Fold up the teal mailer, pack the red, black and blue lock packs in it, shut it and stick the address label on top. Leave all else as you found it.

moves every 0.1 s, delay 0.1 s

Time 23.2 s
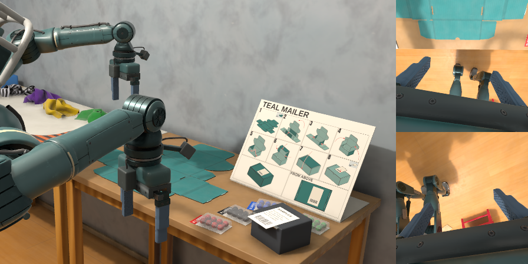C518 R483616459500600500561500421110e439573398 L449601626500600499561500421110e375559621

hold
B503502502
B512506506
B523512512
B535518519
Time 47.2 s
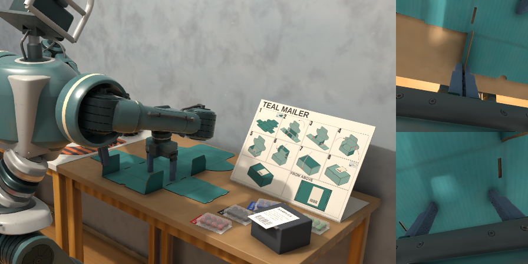C518 R476672652500600501577500436095e508602585 L429661649510599513577500436003e375575690

L516484518489500509500
L519486521488500510508
L521489523488499510500
L522494524487499510500
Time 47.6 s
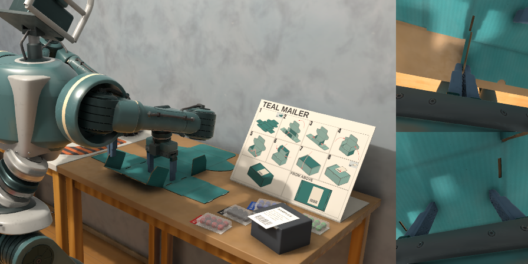C518 R476672652501600501577500436096e508602585 L435654657493599493577501436003e375573690

L522499524487499510500
L521505523487499510500
L520510522488499510500
L517514519489499509500
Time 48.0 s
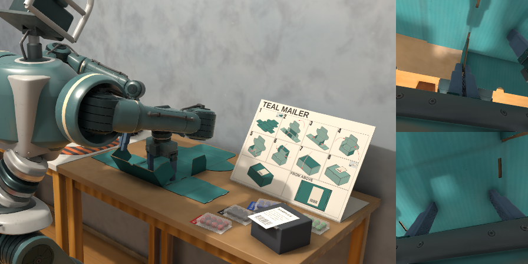C518 R476672652501600501577500436096e508602585 L442654666478594474577500436003e384580688

L514516515491500508500
L509516509494500505500
L504516504498499502527
hold
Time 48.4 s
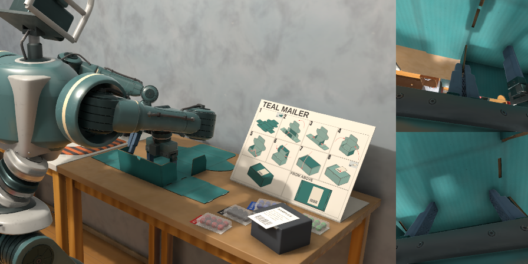C518 R476672652501600501577500436096e508602585 L446659670471589465577500436009e391586685

L500506500
hold
hold
hold
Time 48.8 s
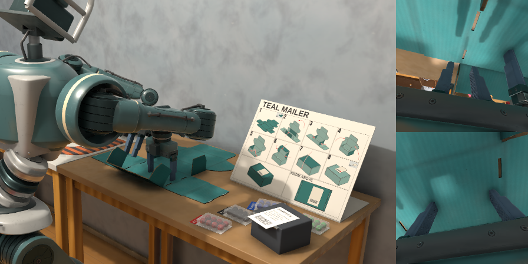C518 R476672652501600501577500436096e508602585 L446660670471589465577500436030e391587685

L502501503500500499500
L512502515505500495500e502495499
L523503528511500490503e506491498
L529502534514500488500
L529502535515500488500
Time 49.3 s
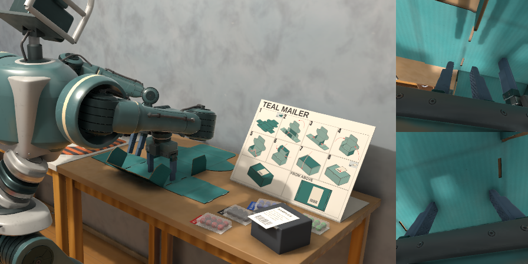C518 R476672652501600501577500436096e508603585 L450661676477593472577500437033e392585685

L529503535515500488500
L527503533514500488500
L517502521509500492500
hold
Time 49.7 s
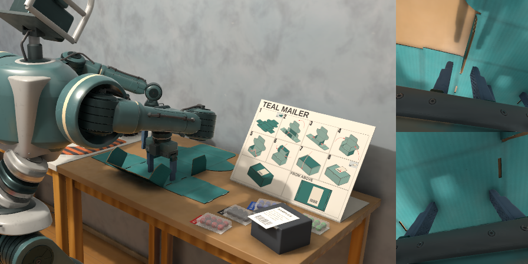C518 R476672652501600501577500436096e508602585 L463661691496600495577500436033e395584684

L502501501
hold
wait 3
L500502501
L500503501
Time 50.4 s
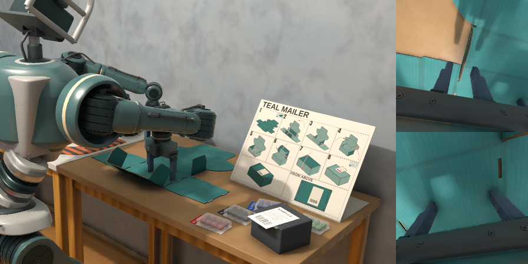C518 R476672652501600501577500436096e508602585 L463661692497600496577500437033e395584684

hold
hold
hold
L509501510500501500497
L517501518500501500496e520505488
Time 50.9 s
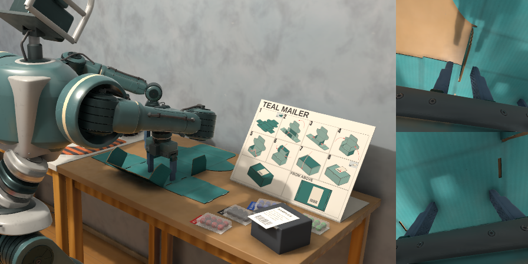C518 R476672652501600501577500436096e508602585 L463662692497600496577500437033e395584684

L522502522
L520502520500501500497
L512502512
L505501505500500500497
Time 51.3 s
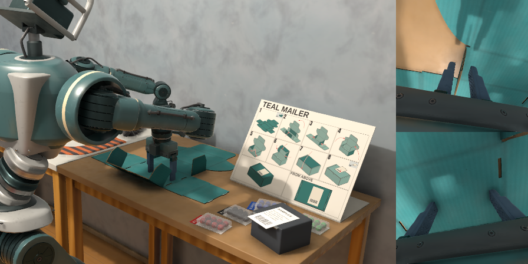C518 R476672652501600501577500436096e507602585 L471662700497600496576500435026e406589676

L501501502
L501501501500500500497
hold
L500501501500500500497
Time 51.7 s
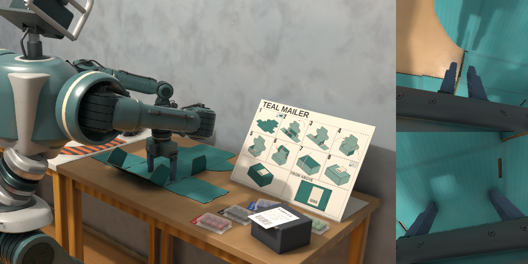C518 R476672652501600501577500436096e507602585 L472662701497600496576500435020e406589676

hold
L500501501500500500497
hold
L501501501500500500497
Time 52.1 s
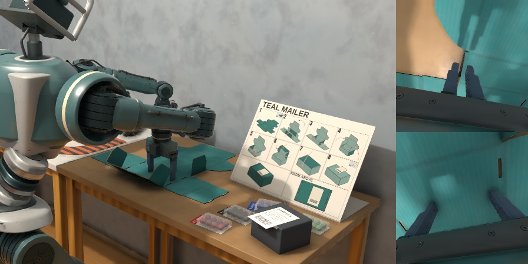C518 R476672652501600501577500436096e507602585 L471662701497600496576500435014e406589676

hold
L501502500500500500497
hold
L500501500500500500497
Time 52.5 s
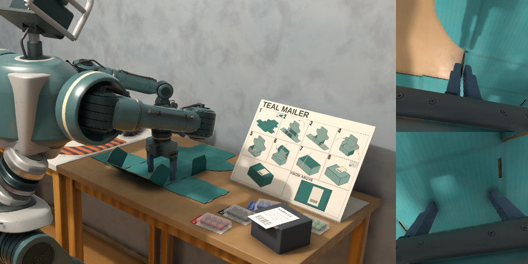C518 R476672652501600501577500436096e507602585 L472662701497600496576500435006e406589676

L500501501
hold
hold
L500500500
L498496498502500499508
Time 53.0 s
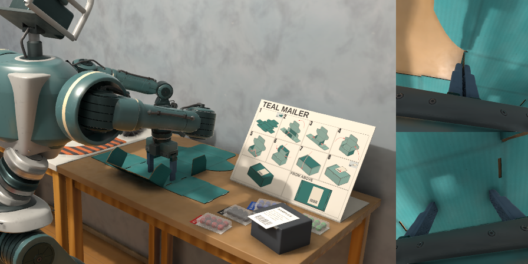C518 R476672652501600501577500436096e507602585 L472662701497600496576500435003e406589676

L495490494505500496500
L490485489507500494500
L487483484508500493500
L484486481509501492500e469473515
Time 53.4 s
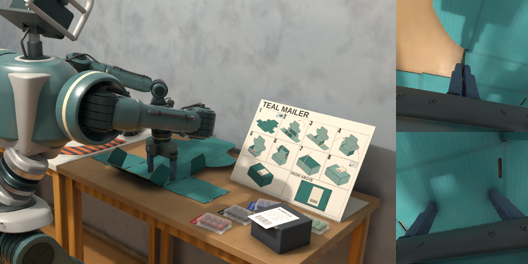C518 R476672652500600501577500436096e507602585 L469658698504600506577500436003e394580684

L483489478509501491500e471473511
L481494475509501492500
L481500475509501493500
L481506475509502493500
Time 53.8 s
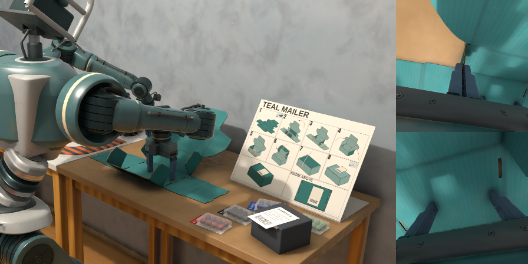C518 R475672652500600501577500437096e508602585 L462654690518596522577500437003e383571687

L482511476508502493500
L485515480506501494500
L488517484505501495500
L493518488e503506500
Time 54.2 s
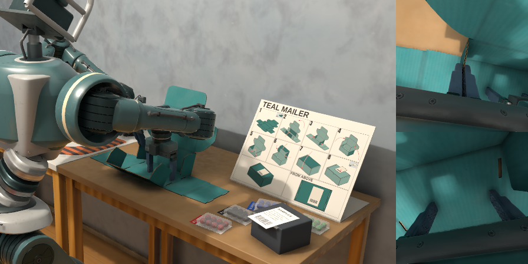C518 R475672652500600501577500437096e507602585 L456655683528590534577500436003e379570688

L497518493500502500500
hold
L502511500
L503509501499501501500
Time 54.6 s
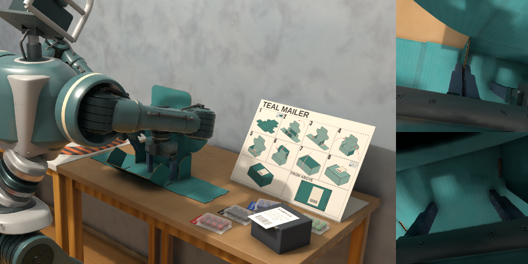C518 R475672652501600501577500437096e507602585 L453659679531588537577500436003e380571688

hold
hold
R500489497499506500497 L503508502499501501490
R499465497499511500496
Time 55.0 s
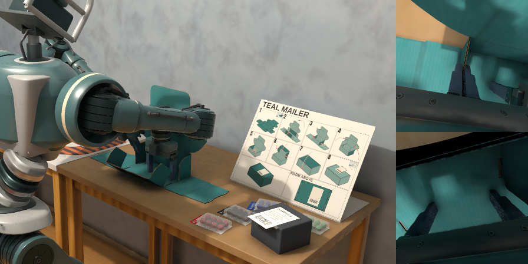C518 R475671652501600501577500436095e508602585 L453659679530588537577500436003e380572688

R499446500500513500500
R498445498500515500497
R501458491501524500500
R504473484501534500497
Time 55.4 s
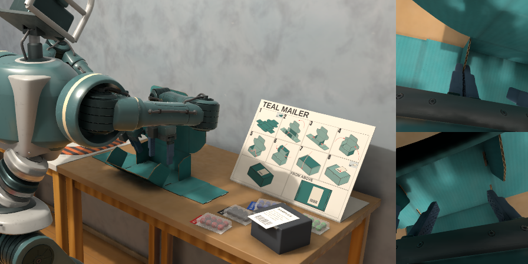C518 R475654651501600500565500424089e510594584 L454659680531588537577500436002e380572688

R506487480501539501500
R507495479501540500500
R507500479501540500500
R506500479502541500495
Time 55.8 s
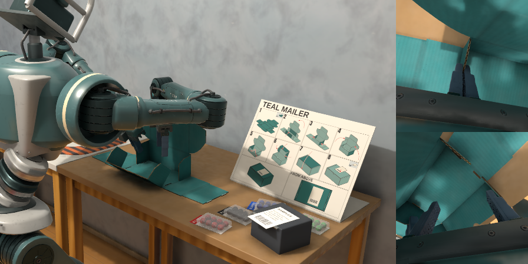C518 R477646643501600502518502402086e515591577 L454659680531588537577500436002e380572688

R506500478502541500500
R506502478501540500500
R505510481501536500500
R504517484501530500500
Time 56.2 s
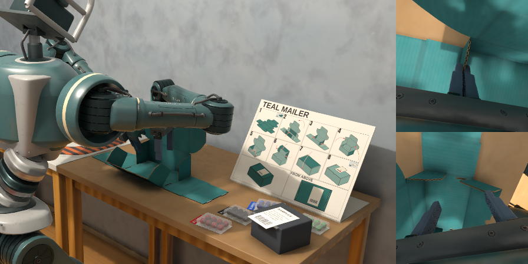C518 R480646633503600504455505411081e519593566 L454659680531588537577500436002e380572688

R504516492500518500500
R505510501
R509503510
R514502517
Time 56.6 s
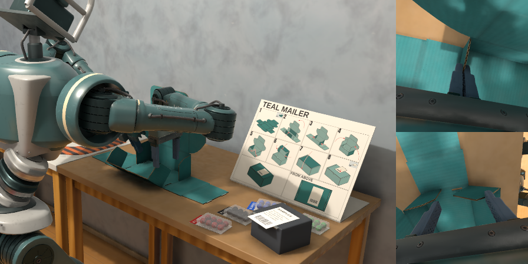C518 R481650630504600504436505423081e520595564 L454659680531588537577500436002e380572688

R517503520
R516506519
R516508518501500500500
R514509517500500500481
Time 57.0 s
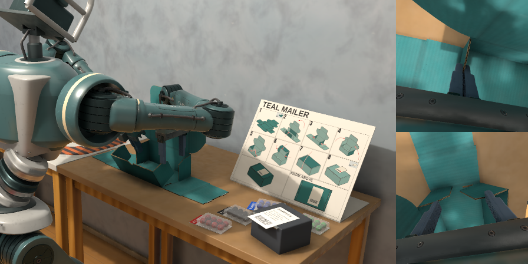C518 R488650638503600503436504423081e518594568 L454659680531588537577500436002e380572688

R509511511499500500500
R504512505499500500469 L500506501499501501516
R501512501
R500511500 L500500501498500502514
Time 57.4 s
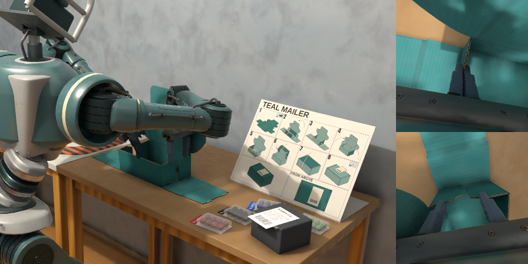C518 R491652642501600501436501423053e517595571 L454660680531588537576500435010e380572688

L497477499493499505500
L491459500489498510495
L475464510487499512500
L459483523486500512495
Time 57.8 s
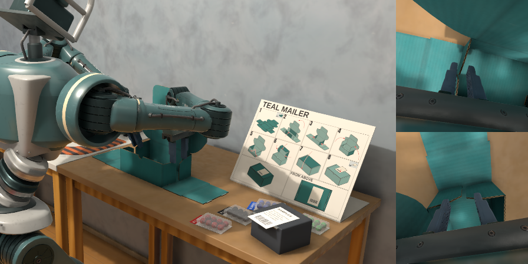C518 R491653642502600502436503423044e517595570 L451650680522594527577500437014e373565688

L450498531487500511500e451502507
L450503533488500510500e456505504
L453512533490500509500e464508502
Re500500501 L455521534492500508492e469515502
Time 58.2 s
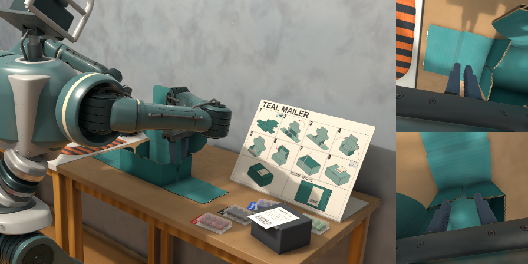C518 R491653642502600502436503423044e517596570 L430648691508599509577499437009e355567690

L459529534494500507500e473527503
L464530531495500505500e479526502
L477521519
hold
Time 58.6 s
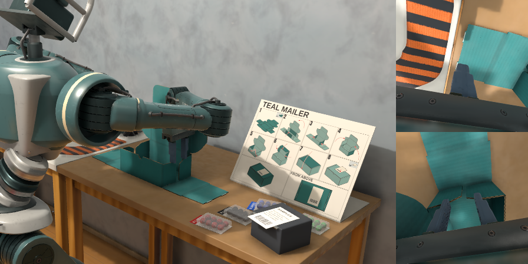C518 R491653642502600502436503423044e517594570 L413659704500600500577499437000e345575691

hold
R499509499499499501500 L501500501
hold
hold
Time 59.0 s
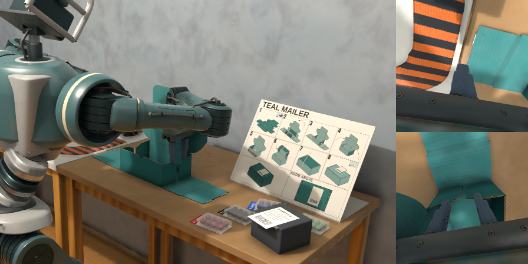C518 R491653642502600502436503423044e517594570 L413660705500600500577500436000e345575691

hold
hold
L501500500
hold
hold
L501500501
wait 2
L504522504502502503500
L507541507505503506500
L506537504504502506500
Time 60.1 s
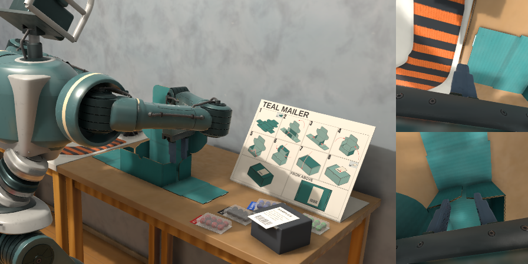C518 R491653642502600502436503423044e517595570 L413662705499600501577501436000e347576691

L505519500503501503500
L505506497e504505500
L506501495e500505500
L507493495497500497500
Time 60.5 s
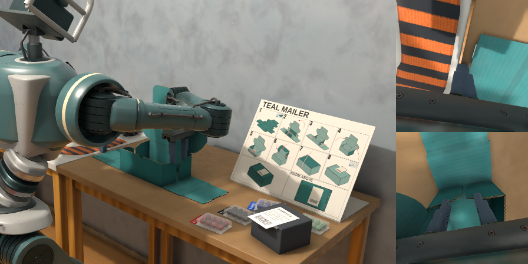C518 R491653642502600502436503423044e517595570 L415672706493600506575510435000e355581692

L505482497496500495500
L506472495495500495500
L509467492495500495500
L513466489494500493500
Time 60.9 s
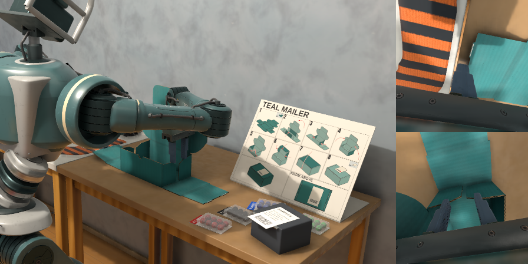C518 R491653642502600502436503423044e517595570 L417664705498600502576503435000e350579692

L517467486492500491500
L521476482490500489500
L522487481489500488512e497501500
L522499480490500488500e500506501
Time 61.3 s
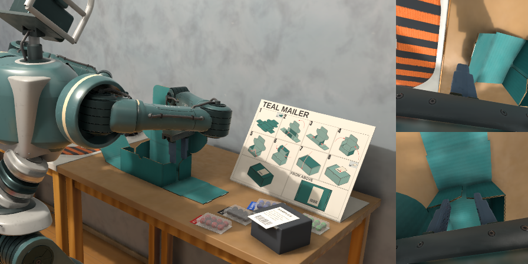C518 R491653642502600502436503423044e517595570 L424652699511599491575486435000e347578691

L520509482492500491529e503507501
L510522492498500498500
L500531502504500505517
L494534506509500510500
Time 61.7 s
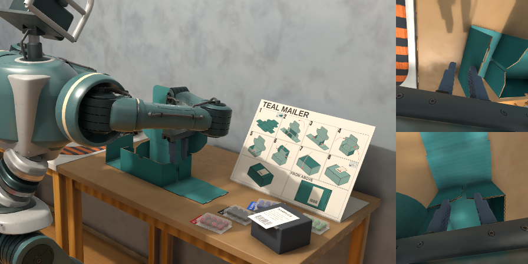C518 R491653642502600502436503423044e517595570 L430656694519597483573474437028e349580692

L494532505511500513500
L498525503510500511500
L501518501508500508500
L503511498505500505500
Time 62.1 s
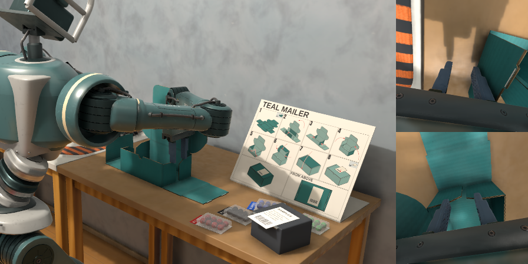C518 R491653642502600502436503423044e517595570 L428669695503600497575496435036e359582692

L505503496
L505495496
L505487496499501499500
L508479494495501494500e489491500
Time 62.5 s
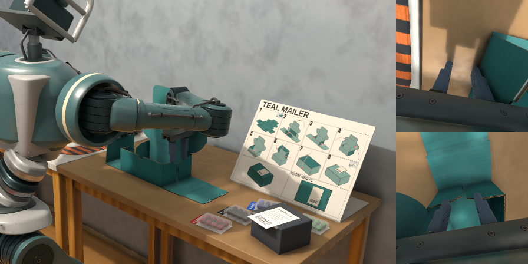C518 R491653642502600502436503423044e517595570 L428669695499600500576500435036e361581692

L510476491490500488500e479494500
L516476487486500483500
L519479484484501482500
R500509499 L522483481483501481500
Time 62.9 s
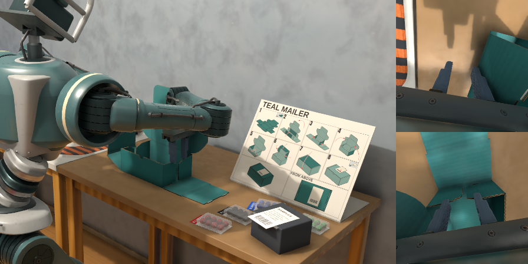C518 R491652642502600502436503423044e517595570 L432660691516598486574478436036e352581692

L524488479483500482500
L523494480484500483500
L521497482485500483500
L515495487488500486500
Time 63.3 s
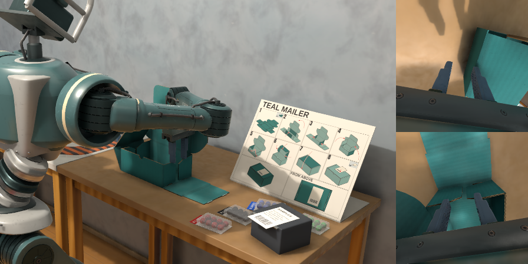C518 R491653642502600502436503423044e517595570 L441654683540584465564447444036e348588691

L510490492491500490500
L512488491e502500500
L515492488500500500500e512493502
L518500484505500507500e525487503
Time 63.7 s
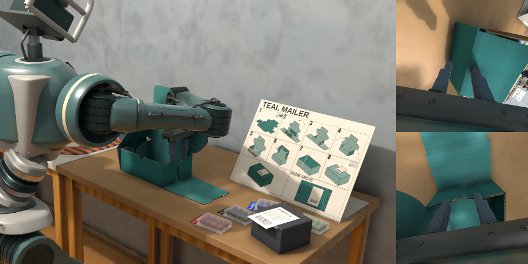C518 R491653642502600502436503423044e517594570 L446651679550575457556434450036e349589691

L517507485510500512500e533483503
L513512491516499514500e535478501
L509516498519497514500e534476499
L507519503521496512500
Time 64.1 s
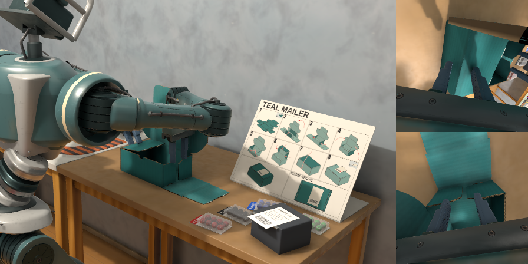C518 R491653642502600502436503423044e517594570 L452653674539586468565450443036e359584692

L506522506522496510500
L505523506522497508500
L505523506521498508500
L504522506519498507500
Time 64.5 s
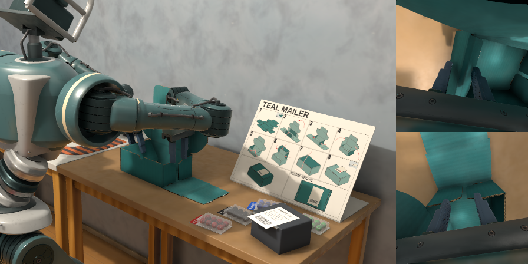C518 R491653642502600502436503423044e517595570 L455662676524597501574482435037e377576690

L503520506516499506497
L500513505509500504500
L498505505503500502487
L495501506
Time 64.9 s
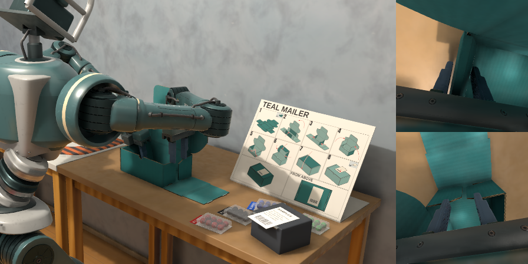C518 R491652642502600502436503423044e517595570 L456667677518597519575499434031e385576687

L493500508500499501490
L494500506501500501490
L496500505501500501490e498494500
L497500503501500501492e501496499
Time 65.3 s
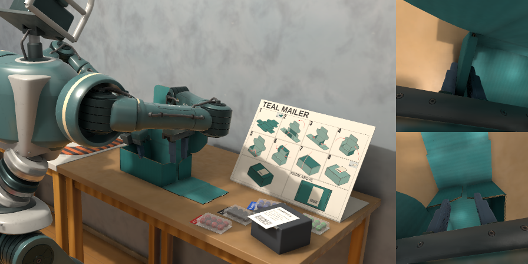C518 R491652642502600502436503423044e517595570 L454667679518596519575499434014e383575688

L499500502500500501494
L500500501500500500495
hold
L500501501
L500503501
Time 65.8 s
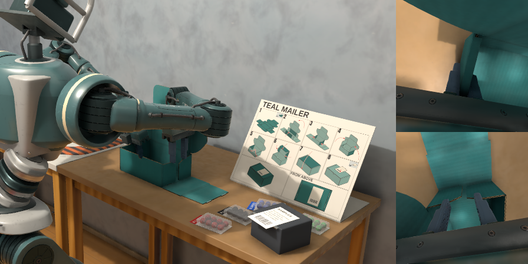C518 R491653642502600502436503423044e517595570 L454667680517596520575500434009e383575688

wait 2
L500509501500500501508
L500515501501500502500
L499520501
R500509499 L499520501501500503508
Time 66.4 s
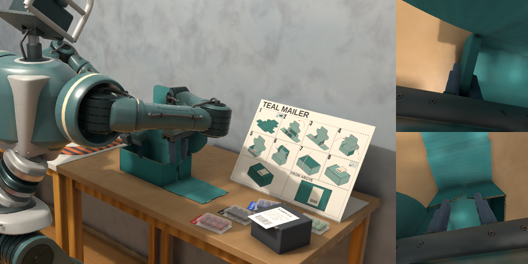C518 R491652642502600502436503423044e517595570 L454668680517596521575501434010e384576688

L498519501
L498518501502500504500
hold
L498518501502499503510
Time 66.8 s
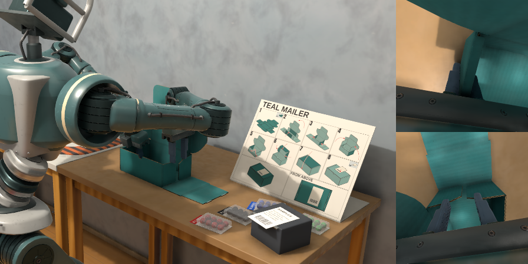C518 R491653642502600502436503423044e517595570 L454670680516596521575502434010e385577687

L498518501502499503506
L499518501
L499519501502499501504e505513499
L500521501502499501500
